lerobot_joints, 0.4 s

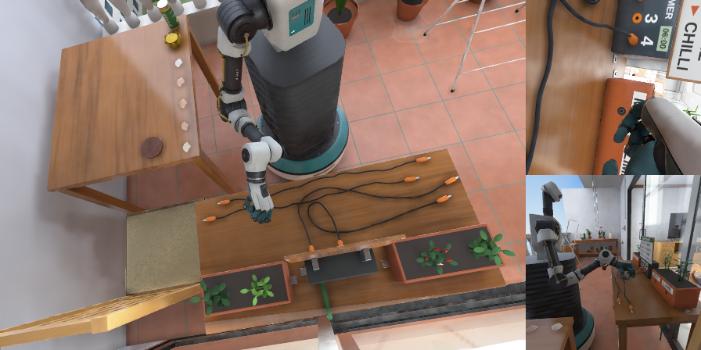R joints 8 23 114 -13 -67 -25, 495 -436 80, 19 -76 -62, 96 28 -5, 12, tips 17 28 106, 17 66 108, 6 43 74, -10 40 66, -21 39 60. Torso joints 235. Base. Camera 748 -345 1020, -36 1 -93, 46 87 -17
{"j1.pos": 8.0, "j2.pos": 22.8, "j3.pos": 114.0, "j4.pos": -12.9, "j5.pos": -66.5, "j6.pos": -25.5, "grip.pos": 12, "thumb_x.pos": 17.0, "thumb_y.pos": 28.0, "thumb_z.pos": 106.1, "index_x.pos": 17.3, "index_y.pos": 66.3, "index_z.pos": 107.6, "middle_x.pos": 6.5, "middle_y.pos": 43.3, "middle_z.pos": 73.9, "ring_x.pos": -9.6, "ring_y.pos": 40.1, "ring_z.pos": 65.9, "little_x.pos": -21.3, "little_y.pos": 38.9, "little_z.pos": 59.6, "t1.pos": 235.2, "forward.pos": 0.0, "left.pos": 0.0, "turn_left.pos": 0.0}

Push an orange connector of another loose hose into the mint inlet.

{"j1.pos": 2.9, "j2.pos": 26.2, "j3.pos": 114.8, "j4.pos": -22.6, "j5.pos": -74.7, "j6.pos": -7.0, "grip.pos": 13, "thumb_x.pos": 16.6, "thumb_y.pos": 27.4, "thumb_z.pos": 106.1, "index_x.pos": 17.2, "index_y.pos": 66.1, "index_z.pos": 107.6, "middle_x.pos": 6.5, "middle_y.pos": 43.4, "middle_z.pos": 73.7, "ring_x.pos": -9.6, "ring_y.pos": 40.1, "ring_z.pos": 65.5, "little_x.pos": -20.9, "little_y.pos": 39.0, "little_z.pos": 59.0, "t1.pos": 235.2, "forward.pos": 0.0, "left.pos": -0.2, "turn_left.pos": 0.0}
